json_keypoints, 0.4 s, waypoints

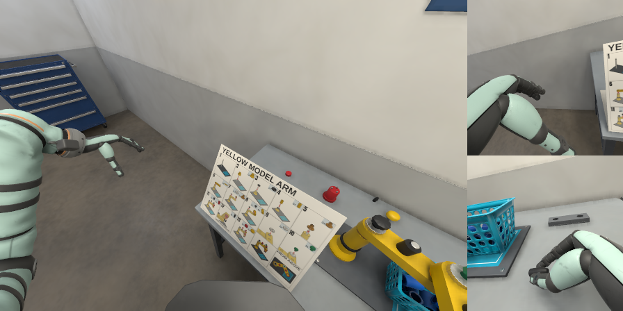R -44 -582 37, 68 46 -57, 57 -82 0, 2, tips 13 27 105, 13 48 106, 5 37 55. L 417 308 310, -3 -42 -91, -100 9 0, 81, tips 13 10 103, 18 -89 104, 3 -90 105. Base. Head 2 40. Camera 111 2 632, 72 2 -70, 3 -100 0
{"right": {"points": [-125.0, -637.0, 105.6, -50.2, -572.4, 36.6, -37.6, -590.8, 36.7], "thumb": [12.8, 27.4, 104.7], "index": [13.2, 47.9, 106.2], "middle": [5.3, 36.7, 54.5]}, "left": {"points": [421.5, 358.5, 418.7, 367.4, 312.7, 309.6, 467.6, 303.8, 310.0], "thumb": [12.7, 10.4, 103.3], "index": [17.8, -89.0, 104.3], "middle": [3.4, -89.5, 105.2]}, "base": [0.0, 0.0, 0.000], "head": [0.027, 0.699]}

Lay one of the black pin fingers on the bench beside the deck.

{"right": {"points": [-123.3, -637.6, 98.3, -48.0, -573.9, 29.3, -36.5, -590.6, 29.4], "thumb": [13.5, 34.7, 102.7], "index": [14.4, 39.9, 103.7], "middle": [5.3, 36.7, 54.3]}, "left": {"points": [421.6, 358.4, 418.7, 367.3, 312.6, 309.7, 467.5, 303.7, 309.9]}}
